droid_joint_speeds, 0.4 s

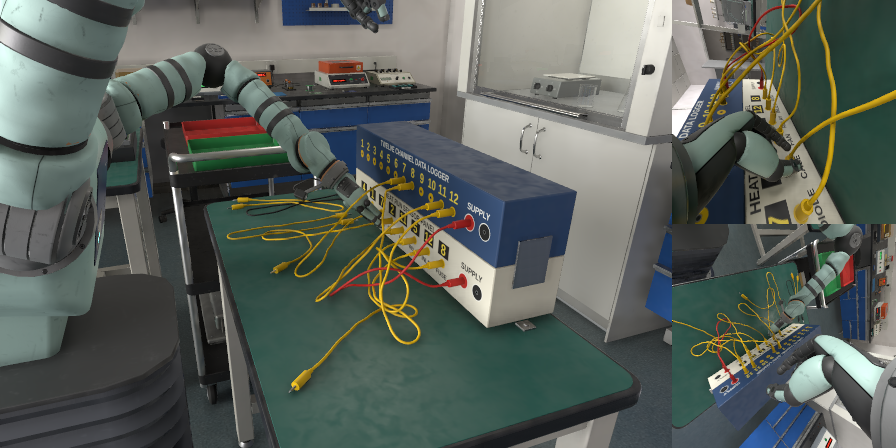R joints 169 50 -127 76 -56 89 91, 503 -98 452, 45 -38 -80, 0 90 -43, 9, tips 13 24 104, 13 54 105, 5 37 63. L joints 111 63 -118 102 9 -8 50, 618 140 54, 64 3 -77, -11 99 -5, 8, tips 13 -25 105, 13 -54 105, 5 -36 62. Torso joints 176. Base. Camera 218 -733 458, 31 87 -39, 94 -34 -1

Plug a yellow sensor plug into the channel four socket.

[0.00, 0.00, 0.00, 0.00, 0.00, 0.00, 0.00, 0.89, 0.000, 0.000, 0.000, 0.000, 0.000, 0.000, 0.000, 0.000, 0.000, 0.02, 0.01, -0.01, 0.02, 0.01, 0.00, 0.00, 0.90, 0.000, 0.000, 0.000, 0.001, 0.001, 0.003, 0.000, 0.000, 0.000, 0.000, 0.000, 0.000, 0.000]
